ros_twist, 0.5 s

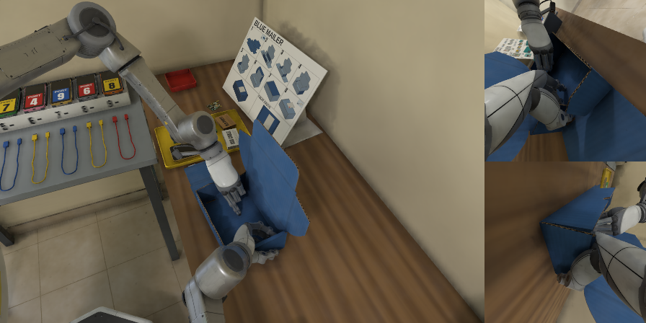R 634 -96 31, 78 -23 -58, 12 97 -23, 13, tips 16 35 133, 25 66 138, 5 64 132, -13 65 129. L 633 107 21, 31 1 -95, 7 100 3, 27, tips 16 -36 133, 26 -108 136, 6 -49 123, -11 -43 121. Base. Camera 372 -407 795, 34 59 -74, 86 -50 -1

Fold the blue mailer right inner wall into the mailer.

right_twist: {linear: {x: 0.000, y: 0.000, z: 0.000}, angular: {x: 0.00, y: 0.00, z: 0.00}}
right_gripper: {position: 0.000}
right_thumb: {thumb_x: 0.006, thumb_y: 0.033, thumb_z: -0.006}
right_index: {index_x: -0.002, index_y: -0.011, index_z: -0.005}
right_middle: {middle_x: 0.001, middle_y: -0.026, middle_z: -0.016}
right_ring: {ring_x: 0.003, ring_y: -0.037, ring_z: -0.020}
left_twist: {linear: {x: 0.000, y: 0.000, z: 0.000}, angular: {x: 0.00, y: 0.00, z: 0.00}}
left_gripper: {position: 0.012}
left_thumb: {thumb_x: 0.000, thumb_y: 0.000, thumb_z: 0.000}
left_index: {index_x: 0.000, index_y: 0.000, index_z: 0.000}
left_middle: {middle_x: 0.000, middle_y: 0.000, middle_z: 0.000}
left_ring: {ring_x: 0.000, ring_y: 0.000, ring_z: 0.000}
cmd_vel: {linear: {x: 0.000, y: 0.000}, angular: {z: 0.000}}
